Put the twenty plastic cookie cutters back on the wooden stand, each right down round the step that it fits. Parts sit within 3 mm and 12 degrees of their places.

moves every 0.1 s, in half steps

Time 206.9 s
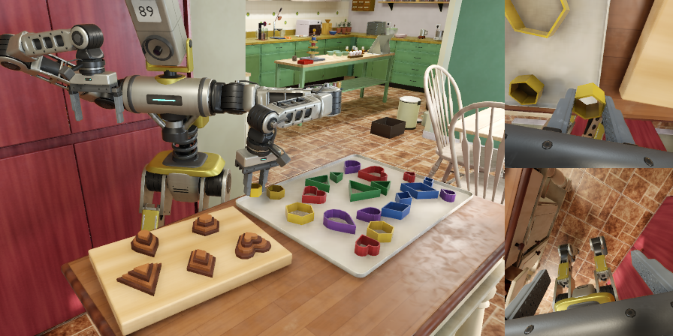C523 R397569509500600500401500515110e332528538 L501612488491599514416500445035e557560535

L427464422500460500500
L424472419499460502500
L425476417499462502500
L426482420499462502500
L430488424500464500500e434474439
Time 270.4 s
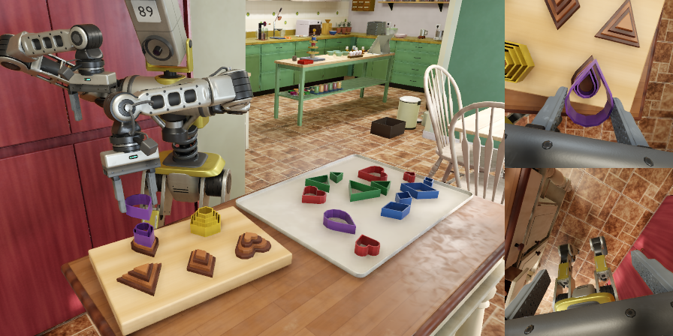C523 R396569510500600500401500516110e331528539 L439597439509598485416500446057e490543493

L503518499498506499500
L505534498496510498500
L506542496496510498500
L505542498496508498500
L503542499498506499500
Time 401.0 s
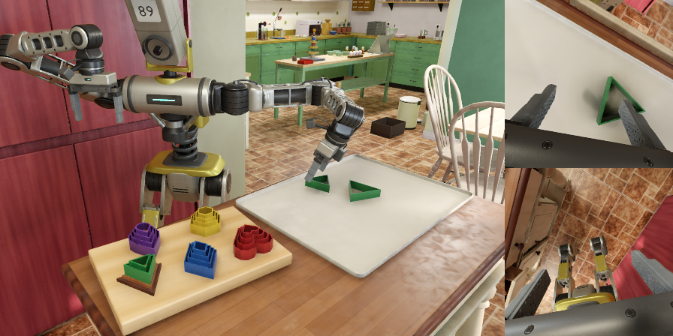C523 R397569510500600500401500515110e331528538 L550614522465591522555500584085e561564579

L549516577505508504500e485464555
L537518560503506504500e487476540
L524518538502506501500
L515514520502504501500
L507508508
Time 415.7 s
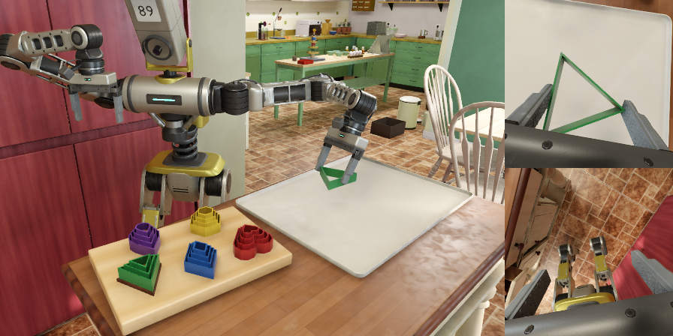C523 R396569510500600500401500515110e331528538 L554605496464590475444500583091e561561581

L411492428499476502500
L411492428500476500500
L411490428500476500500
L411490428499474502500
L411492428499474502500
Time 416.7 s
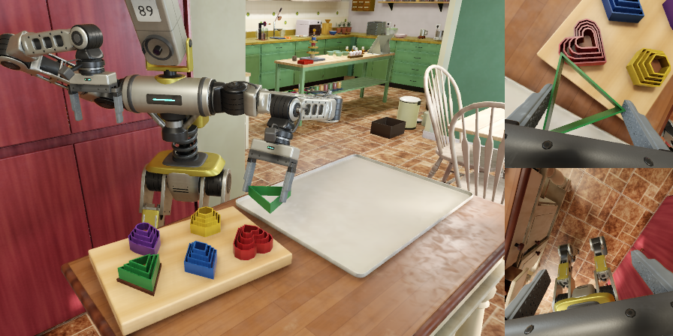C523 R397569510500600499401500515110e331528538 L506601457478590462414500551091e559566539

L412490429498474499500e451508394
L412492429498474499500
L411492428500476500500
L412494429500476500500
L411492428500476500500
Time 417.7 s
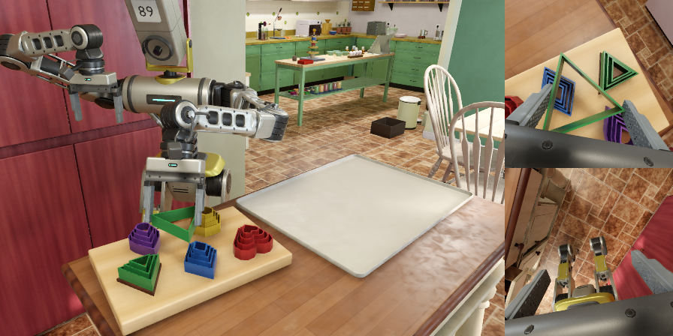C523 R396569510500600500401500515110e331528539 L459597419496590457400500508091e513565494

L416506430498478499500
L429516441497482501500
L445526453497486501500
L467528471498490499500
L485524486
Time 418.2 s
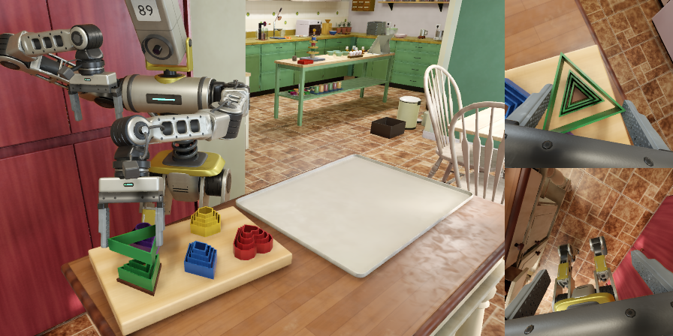C523 R396569510500600500401500515110e331527538 L444602407503590456400501494091e483563490

L498514495
hold
hold
L500502500
hold
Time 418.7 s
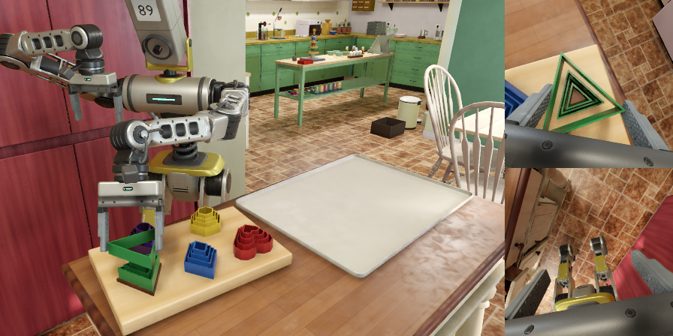C523 R396569510500600500401500515110e331527538 L444603407503590456400500494091e482563490

hold
L501512498499500502500
L501526498
L501540498
L498546499502500501500
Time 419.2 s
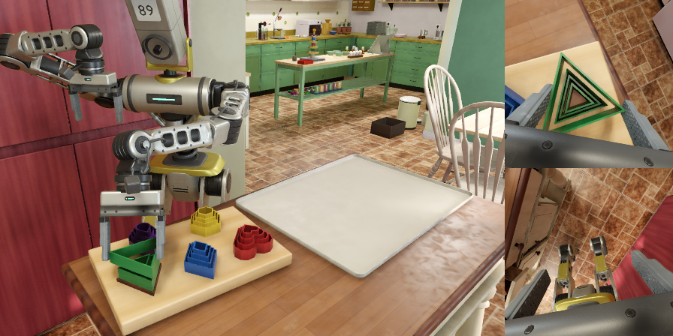C523 R397569510500600500401500515110e331527538 L444609406502590456400500494091e483566490

L500550500
L500548500
L500538500
L500524500
L499512502
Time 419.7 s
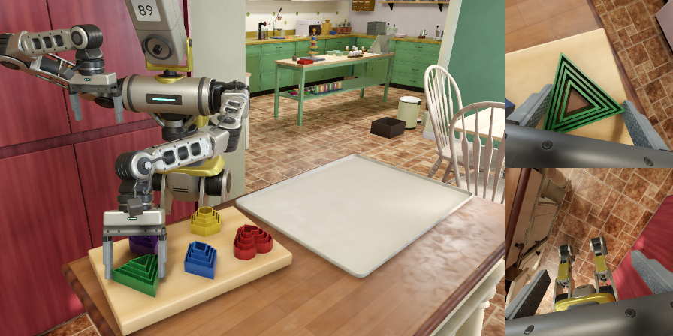C523 R396569510500600500401500515110e331527538 L444619406502590457400499494091e483572490

L500506500500500500510
L500504500500500500507
hold
L500500500
hold
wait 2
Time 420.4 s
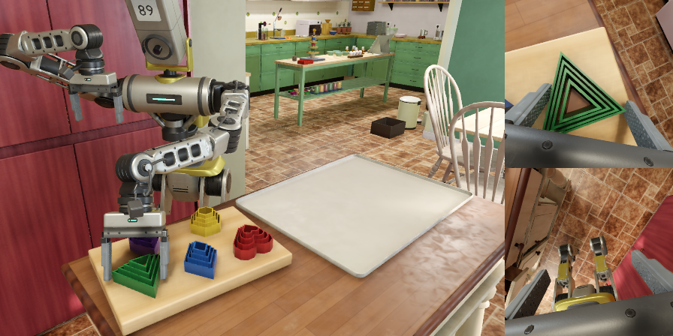C523 R397569510500600500401500515110e331527538 L444620406502590457400499494098e483572490

L500488500
L500472500
L500446500
L500426504
Re502500501 L498410521e523454498
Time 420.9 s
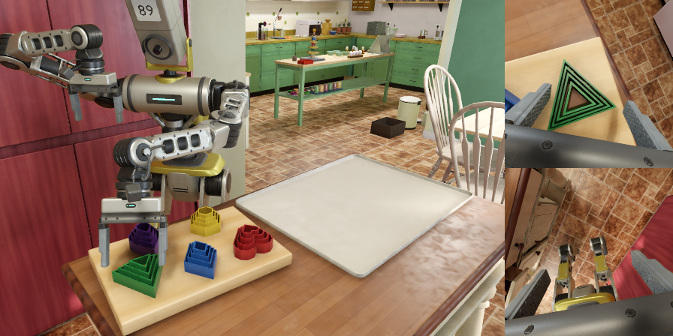C523 R396569510500600500401500515110e331527538 L444609407502590457400499494098e483567490

L498406541500500500512
L498420555
L498440559
L499464548
L500480533
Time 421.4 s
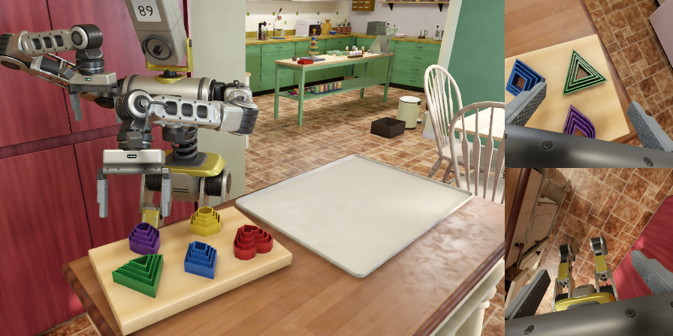C523 R397569510500600500401500515110e331527539 L443590419502590456400499494110e494560490

L499492515
L500498504
hold
hold
hold
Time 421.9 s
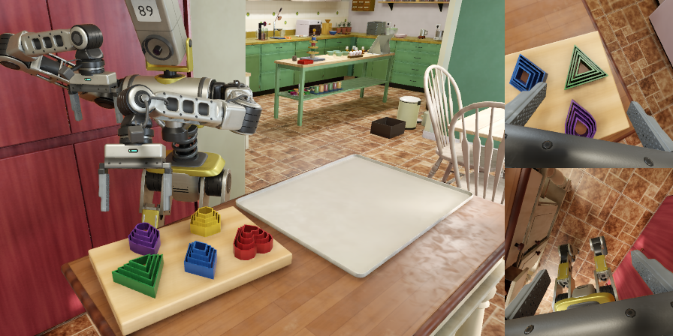C523 R396569510500600500401500515110e331527539 L443589421502590457400499494110e495560490

hold
hold
hold
hold
hold
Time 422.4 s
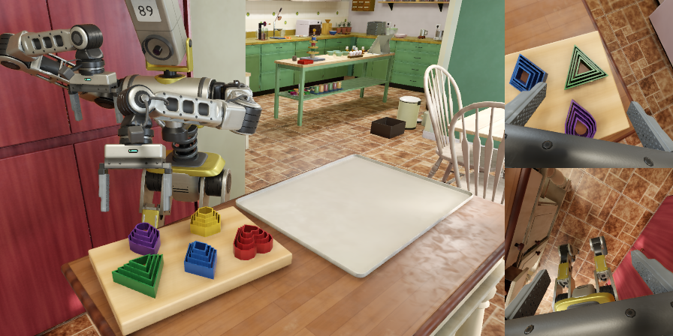C523 R396569510500600500401500515110e331527539 L443589421502590457400499494110e495560490

done
